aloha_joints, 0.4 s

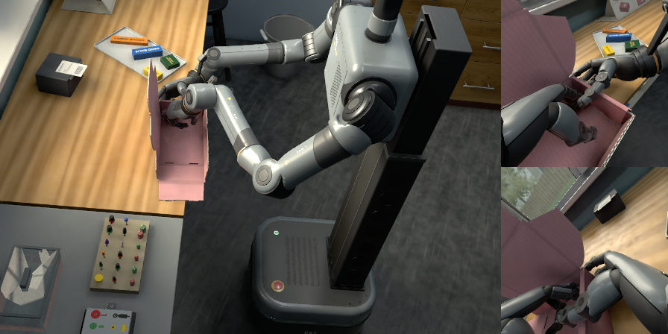R joints 3 32 -12 91 95 -37 23, 572 -171 806, 9 97 -23, 96 -15 -22, 57, tips 34 -6 122, 28 93 125, 6 43 77, -13 40 67. L joints 37 12 -59 86 28 -64 56, 512 -137 792, -27 -23 -94, -92 34 18, 60, tips 22 -28 124, 29 -106 123, 6 -102 124, -12 -32 89. Torso joints 657. Base. Camera 445 1206 2095, -8 -67 -74, -99 -1 11
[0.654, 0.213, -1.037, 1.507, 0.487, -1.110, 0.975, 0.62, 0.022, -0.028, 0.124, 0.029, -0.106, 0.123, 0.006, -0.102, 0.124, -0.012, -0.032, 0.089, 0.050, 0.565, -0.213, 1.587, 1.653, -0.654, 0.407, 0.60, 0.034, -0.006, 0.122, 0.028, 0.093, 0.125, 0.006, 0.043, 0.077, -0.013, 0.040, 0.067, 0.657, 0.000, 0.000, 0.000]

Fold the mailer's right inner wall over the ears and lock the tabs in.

[0.676, 0.197, -1.035, 1.470, 0.539, -1.100, 0.938, 0.64, 0.022, -0.028, 0.124, 0.029, -0.102, 0.124, 0.006, -0.110, 0.124, -0.012, -0.032, 0.089, 0.057, 0.520, -0.207, 1.527, 1.698, -0.668, 0.301, 0.45, 0.007, 0.004, 0.123, 0.028, 0.094, 0.125, 0.006, 0.044, 0.082, -0.013, 0.040, 0.066, 0.655, 0.000, 0.000, 0.001]
